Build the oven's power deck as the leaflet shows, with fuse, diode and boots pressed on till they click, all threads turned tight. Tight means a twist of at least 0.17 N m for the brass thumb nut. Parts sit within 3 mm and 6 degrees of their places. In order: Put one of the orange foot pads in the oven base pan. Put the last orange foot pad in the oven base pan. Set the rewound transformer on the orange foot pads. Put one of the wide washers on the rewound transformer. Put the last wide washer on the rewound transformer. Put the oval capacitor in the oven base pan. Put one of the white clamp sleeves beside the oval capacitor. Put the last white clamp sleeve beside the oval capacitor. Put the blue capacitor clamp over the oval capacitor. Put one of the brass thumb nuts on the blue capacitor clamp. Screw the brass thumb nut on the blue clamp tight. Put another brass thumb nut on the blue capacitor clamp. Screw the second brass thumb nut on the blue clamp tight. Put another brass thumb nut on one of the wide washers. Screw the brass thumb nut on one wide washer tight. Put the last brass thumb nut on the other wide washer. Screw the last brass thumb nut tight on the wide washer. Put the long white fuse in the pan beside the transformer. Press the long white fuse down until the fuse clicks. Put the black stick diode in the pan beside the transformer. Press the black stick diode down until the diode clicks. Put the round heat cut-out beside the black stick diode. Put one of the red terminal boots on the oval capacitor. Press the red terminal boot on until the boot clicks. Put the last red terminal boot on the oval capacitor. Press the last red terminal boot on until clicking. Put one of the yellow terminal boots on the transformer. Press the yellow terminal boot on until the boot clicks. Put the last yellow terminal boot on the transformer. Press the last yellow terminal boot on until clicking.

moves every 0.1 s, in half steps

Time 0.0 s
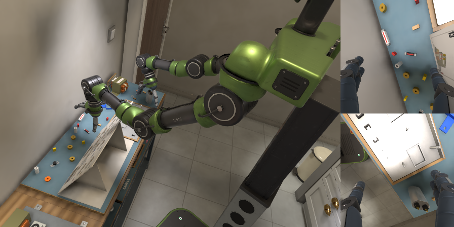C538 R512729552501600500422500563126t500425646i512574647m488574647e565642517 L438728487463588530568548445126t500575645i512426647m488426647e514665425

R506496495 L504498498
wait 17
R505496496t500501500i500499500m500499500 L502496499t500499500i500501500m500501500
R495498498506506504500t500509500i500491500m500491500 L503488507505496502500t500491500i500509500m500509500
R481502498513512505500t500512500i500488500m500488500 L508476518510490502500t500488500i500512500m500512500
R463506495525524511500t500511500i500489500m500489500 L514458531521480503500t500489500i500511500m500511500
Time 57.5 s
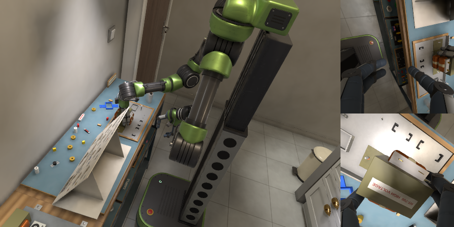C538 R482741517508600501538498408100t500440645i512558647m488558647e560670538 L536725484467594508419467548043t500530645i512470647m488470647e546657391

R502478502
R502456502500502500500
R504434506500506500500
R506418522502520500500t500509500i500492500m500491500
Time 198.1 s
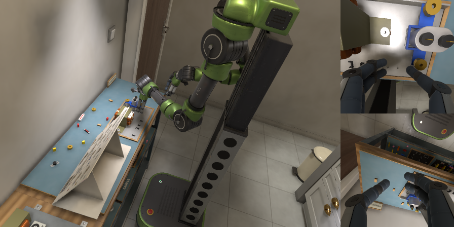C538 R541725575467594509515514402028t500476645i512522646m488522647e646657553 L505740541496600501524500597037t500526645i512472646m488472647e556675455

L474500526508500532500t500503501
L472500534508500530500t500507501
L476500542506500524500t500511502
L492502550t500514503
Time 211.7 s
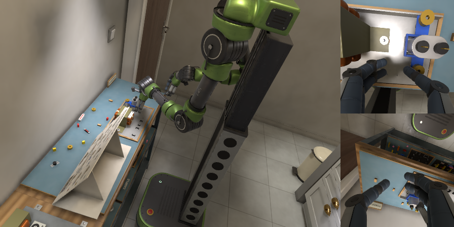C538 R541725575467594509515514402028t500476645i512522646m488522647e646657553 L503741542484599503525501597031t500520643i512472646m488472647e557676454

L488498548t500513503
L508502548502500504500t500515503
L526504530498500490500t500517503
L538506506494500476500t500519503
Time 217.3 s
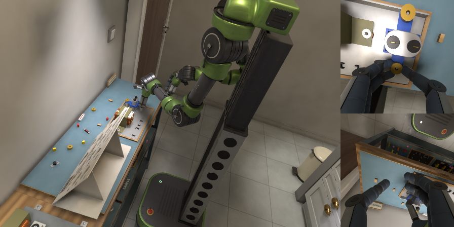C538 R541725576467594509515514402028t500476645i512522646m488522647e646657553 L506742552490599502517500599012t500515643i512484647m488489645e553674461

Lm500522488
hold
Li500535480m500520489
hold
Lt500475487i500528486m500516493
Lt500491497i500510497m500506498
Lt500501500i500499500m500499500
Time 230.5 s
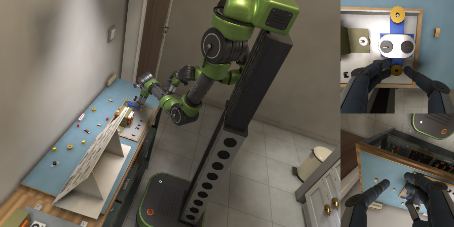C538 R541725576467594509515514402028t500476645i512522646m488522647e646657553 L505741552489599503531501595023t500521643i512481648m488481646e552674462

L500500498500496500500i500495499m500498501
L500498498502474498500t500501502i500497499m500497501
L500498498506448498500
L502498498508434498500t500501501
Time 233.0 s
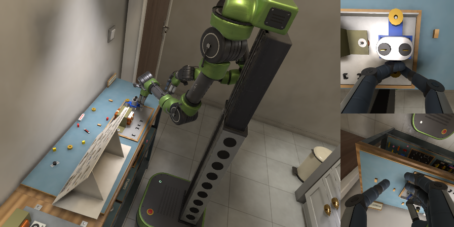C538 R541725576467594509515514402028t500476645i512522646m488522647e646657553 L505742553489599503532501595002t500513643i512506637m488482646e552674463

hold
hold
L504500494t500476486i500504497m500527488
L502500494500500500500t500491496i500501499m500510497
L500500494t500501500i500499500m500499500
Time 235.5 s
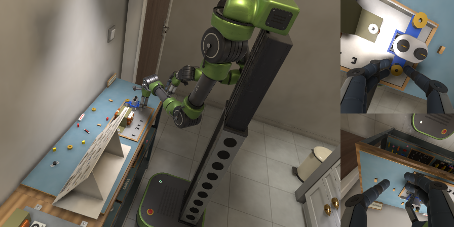C538 R541725576467594509515514402028t500476645i512522646m488522647e646657553 L505742552489599503491496600025t500521645i512478646m488478646e555675459

L500500498502496500500t500495500i500505500m500504500
Lt500495500i500505500m500504500
Lt500495500i500505500m500504500
Lt500501500i500505500m500504500
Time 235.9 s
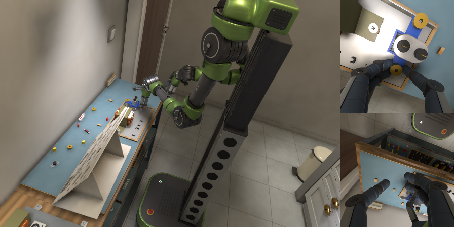C538 R541725576467594509515514402028t500476645i512522646m488522647e646657553 L505742552490599503490496599017t500517646i512484647m488481647e555675459

Li500505500m500505500
Li500499500m500505500
Li500499500m500506500
Lt500498499i500502499m500501499
Lt500483493i500514495m500512495
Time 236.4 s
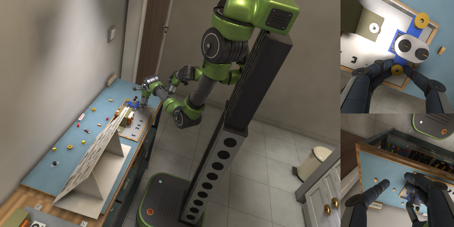C538 R541725576467594509515514402028t500476645i512522646m488522647e646657553 L505742552490599503490496599018t500519646i512485647m488484647e555675459

Lt500469484i500525489m500523489
L500498500t500466480i500527487m500528486
Lt500465478i500530484m500530484
L500498498500504500500t500464477i500532483m500532483
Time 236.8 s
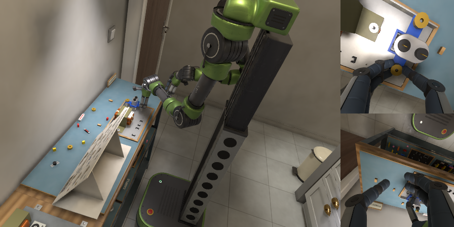C538 R541725576467594509515514402028t500476645i512522646m488522647e646657553 L505742552490599502490496599014t500516644i512486646m488484647e555675459

L500498498498528502500
L500498498496554502500
L500498498496570502500
L500498498496570502500
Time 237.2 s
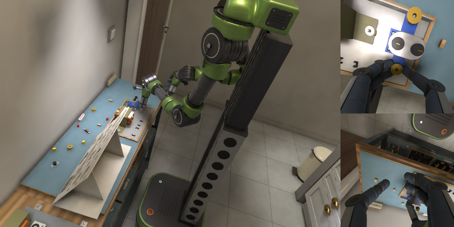C538 R541725576467594509515514402028t500476645i512522646m488522647e646657553 L506742552490600501509500600013t500516644i512485647m488487646e554675461

L498498498498552502500i500534481m500529484
Lt500465478i500535480m500524486
L494498500502514502500
Li500537479m500521488
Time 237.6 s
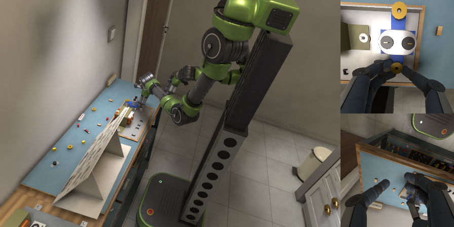C538 R541725576467594509515514402028t500476645i512522646m488522647e646657553 L506742552490599502530501596011t500515644i512484648m488491645e552674462

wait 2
Lt500473485i500529485m500516492
Lt500490496i500511496m500506498
Lt500501500i500499500m500499500
Lt500502500i500498500m500498500
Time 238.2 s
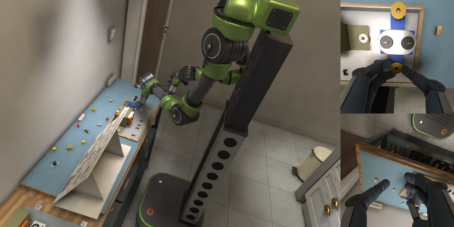C538 R541725576467594509515514402028t500476645i512522646m488522647e646657553 L507742552490599502530501595013t500516644i512483648m488490645e552674462

Lt500503500i500497500m500497500
Lt500504500i500496500m500496500
Lt500512501i500489499m500484501
Lt500510501i500491499m500480501
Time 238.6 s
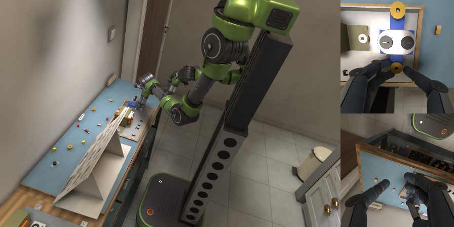C538 R541725576467594509515514402028t500476645i512522646m488522647e646657553 L506742552490599503531501595023t500522644i512478648m488487645e552674462

Lt500506501i500495499m500479502
Lm500491501
L502500498500496500500t500497501i500505500m500503501
L502498496504476498500t500496500m500504500
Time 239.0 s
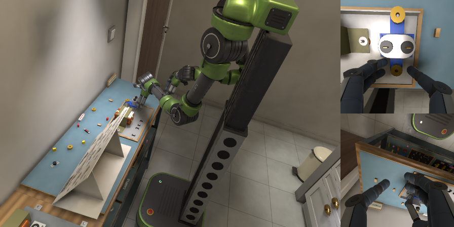C538 R541725576467594509515514402028t500476645i512522646m488522647e646657553 L505742552489599503531501595039t500528645i512473647m488470647e552674462

L500498496506452498500t500496500m500505500
L500498496508438498500t500499500i500501500m500502500
L498498498508438498500t500492498i500506499m500506499
L500498500506456500500t500497500i500504500m500503500
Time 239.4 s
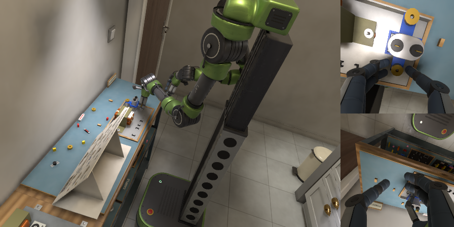C538 R541725576467594509515514402028t500476645i512522646m488522647e646657553 L505742552490599503505498600030t500523645i512477647m488475646e554675460

Lt500495500i500505500m500505500
Lt500497501i500505500m500504500
Lt500496500i500505500m500504500
Lt500495500i500505500m500505500
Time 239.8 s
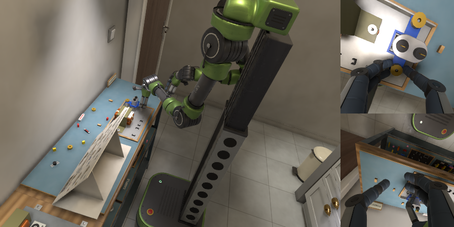C538 R541725576467594509515514402028t500476645i512522646m488522647e646657553 L505741552489599503494496600020t500518646i512484647m488480646e555675459

L500500498t500501500i500505500m500504500
Lt500501500i500501500m500501500
Lt500484493i500512495m500512496
Lt500470484i500521490m500521491
Lm500522490
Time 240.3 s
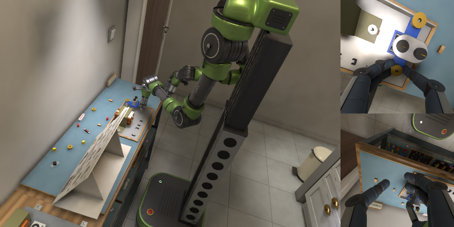C538 R541725576467594509515514402028t500476645i512522646m488522647e646657553 L505742552489599503494496600015t500516645i512486647m488482647e555675459

Li500522489m500523490
L502498498500504500500t500473486
L502498498498528500500
L502498498496554502500t500471484i500523488m500524489
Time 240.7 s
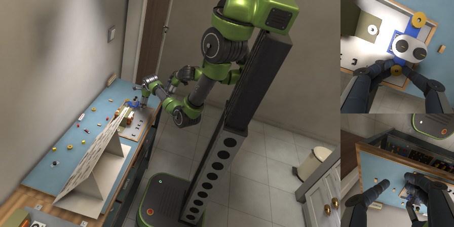C538 R541725576467594509515514402028t500476645i512522646m488522647e646657553 L505742552490599502497498600015t500516644i512486647m488482647e555675460

L502498498496568502500t500468481i500526486m500527487
L502498498496568502500t500465478i500530484m500529485
L506500498498550500500t500464476i500525486m500530484
Lt500465477i500515492m500532483
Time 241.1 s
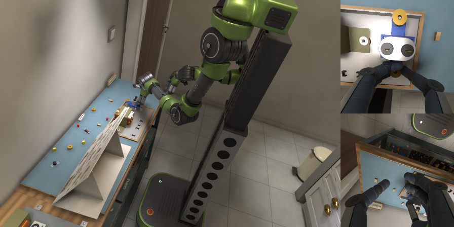C538 R541725576467594509515514402028t500476645i512522646m488522647e646657553 L505742553489599502529501596002t500513643i512506637m488481646e552674463

Lt500468480i500507497m500532484
hold
hold
hold
L502500492t500475486i500505497m500526489
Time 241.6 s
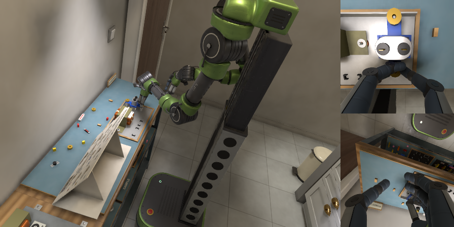C538 R541725576467594509515514402028t500476645i512522646m488522647e646657553 L505742553490599503534501594002t500513643i512507638m488481646e551674463

L502500494500500500500t500491496i500502499m500509497
L500500494t500501500i500499500m500499500
Lt500502500i500498500m500498500
Lt500502500i500496501m500497500
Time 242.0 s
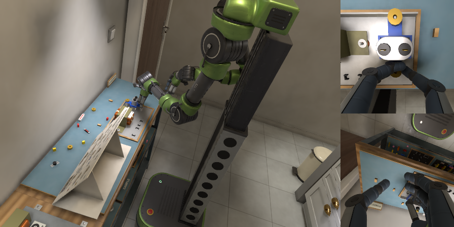C538 R541725576467594509515514402028t500476645i512522646m488522647e646657553 L505742553489599503534501594006t500516644i512506638m488480646e551674463

Lt500503500i500495501m500496500
Lt500513500i500472506m500488500
Lt500524501i500460508m500484500
Lt500518501i500454508m500488500
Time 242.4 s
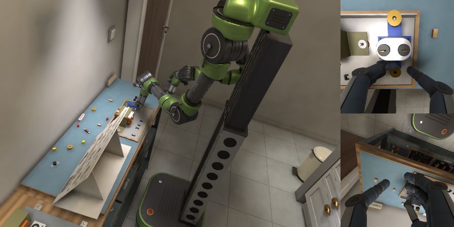C538 R541725576467594509515514402028t500476645i512522646m488522647e646657553 L505742553489599503534501594041t500532645i512482643m488468646e551674463

Lt500509501i500452504m500495500
Li500485501
L502498498t500496500i500505501m500504500
L504494498t500495500m500505500
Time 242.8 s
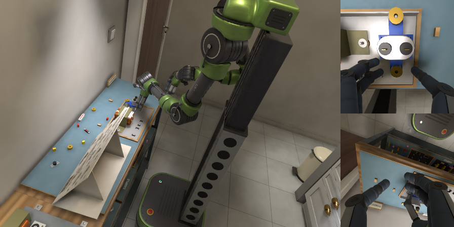C538 R541725576467594509515514402028t500476645i512522646m488522647e646657553 L505742553490599503534501594055t500535645i512460646m488466646e551674463

L506490496500502500500t500495500i500513501
L504494496t500495500i500505500m500505500
L504500496502496500500t500495500i500508500m500505500
L502504498504472500500t500495500i500505500m500505500
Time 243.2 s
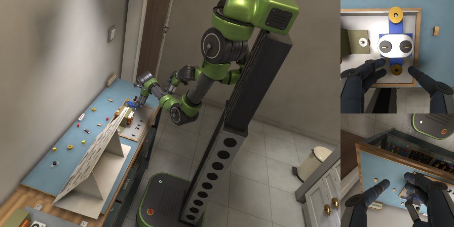C538 R541725576467594509515514402028t500476645i512522646m488522647e646657553 L505741552490599503534501594041t500529645i512470647m488472646e552674463

L500504498506446498500t500495500i500505500m500505500
L500500498508432498500t500495500i500505500m500505500
L500498498508434498500t500495500i500505500m500505500
L500498498506452500500t500495500i500505500m500505500
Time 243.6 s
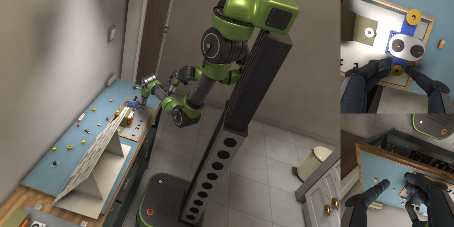C538 R541725576467594509515514402028t500476645i512522646m488522647e646657553 L505742552490599503502498600030t500524645i512476647m488478646e554675460

Lt500495500i500505500m500504500
Lt500495500i500505500m500505500
Lt500495500i500505500m500504500
Lt500495500i500505500m500504500
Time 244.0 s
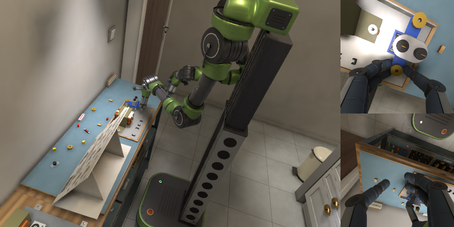C538 R541725576467594509515514402028t500476645i512522646m488522647e646657553 L505742552489599503494497600020t500518646i512481647m488482647e555675459

Lt500501500i500505500m500499500
Lt500501500i500505500m500500499
Li500505500
Li500505500
Lt500493497i500505498m500505499
L502498500t500482492i500512494m500512496
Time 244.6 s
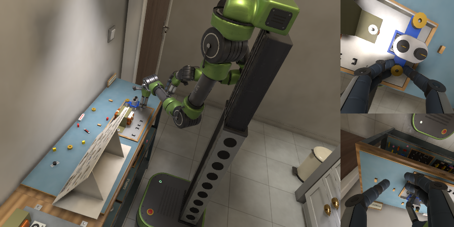C538 R541725576467594509515514402028t500476645i512522646m488522647e646657553 L505742552489599503494497600017t500518645i512487647m488482646e555675459

Lt500480491i500514493m500514495
L502498500t500478490i500517492m500518493
L502498500502504500500t500475488i500520490m500521491
L502498498498528500500t500474486i500522489m500523490
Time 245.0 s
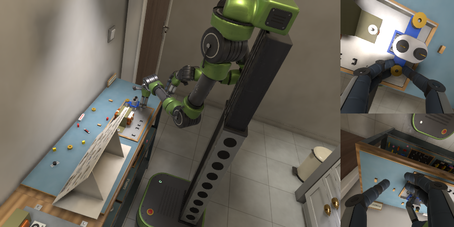C538 R541725576467594509515514402028t500476645i512522646m488522647e646657553 L505742552489599502495497600015t500517644i512486647m488482646e555675459

L504498498496554502500t500474487
L504498500494568502500t500471484i500525487m500525489
L504498500496568502500t500467481i500528485m500527487
L504498498498550500500t500465478i500532482m500529485
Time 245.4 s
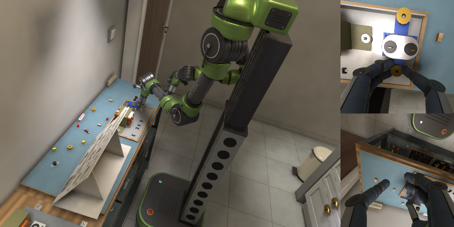C538 R541725576467594509515514402028t500476645i512522646m488522647e646657553 L505742552489599502526501597015t500516644i512485647m488484646e553674462

Li500533481
Li500534480m500528486
Li500535480
hold
hold
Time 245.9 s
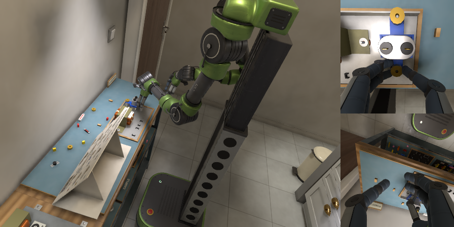C538 R541725576467594509515514402028t500476645i512522646m488522647e646657553 L505742552490599502532501595015t500516644i512484648m488485646e552674463

Lt500473485i500528486m500521490
Lt500490496i500510496m500508497
Lt500501500i500499500m500499500
Lt500502500i500498500m500498500
Lt500503500i500496500m500497500
Lt500504500i500495500m500496500
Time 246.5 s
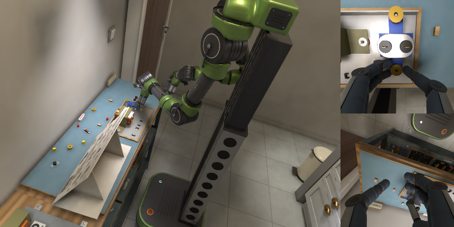C538 R541725576467594509515514402028t500476645i512522646m488522647e646657553 L505741552490599503534501594020t500519644i512482648m488482646e552674462

L502500498t500505500i500494499m500495500
Lt500504501m500497501
L500498498t500502501m500498501
L500484498i500499500
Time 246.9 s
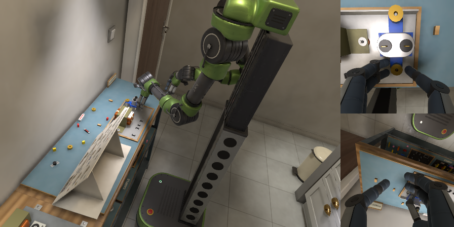C538 R541725576467594509515514402028t500476645i512522646m488522647e646657553 L506742552490599503534501594030t500524645i512477647m488478647e552674462

L500466496502502502500i500501500
L494440488506508504500
L486424478510520508500
L470420458512544512500
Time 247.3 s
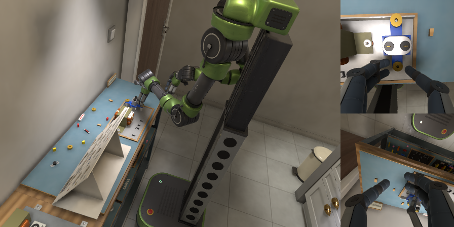C538 R541725576467594509515514402028t500476645i512522646m488522647e646657553 L505735551488599506538499593029t500524645i512477647m488477647e553674460

L454428438510570518500
L441442424506588522500
L435458415502598524500
L429470411496600526500
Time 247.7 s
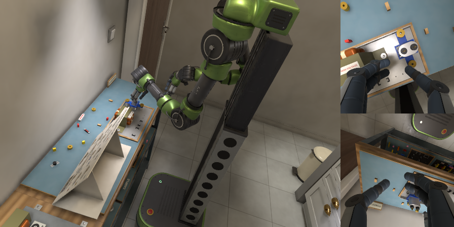C538 R541725576467594509515514402028t500476645i512522646m488522647e646657553 L497725541482597516571501571029t500524645i512477647m488477647e553675457

L427476409492600528500
L425482405488596534500
L425484403486592540500
L425488401486586548500
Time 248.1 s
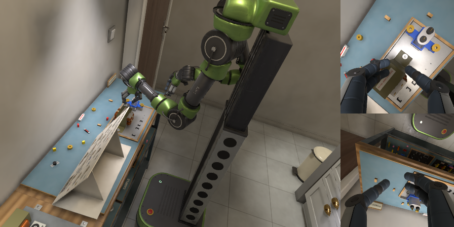C538 R541725576467594509515514402028t500476645i512522646m488522647e646657553 L485722528476594523595518526029t500524645i512477647m488477647e549675457

L425490401484582556500
L427494403480580558500
L429496407474582558500
L431496409464586550500
